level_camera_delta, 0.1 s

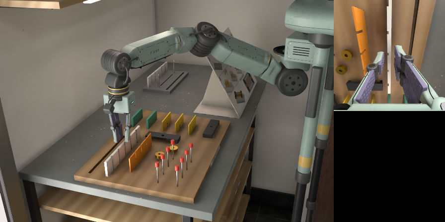R -160 596 1112, 0 100 0, -94 0 34, 20. Base. Camera 690, -1 42 91, 100 3 0

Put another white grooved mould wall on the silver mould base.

R500502500500500500500 B500500500
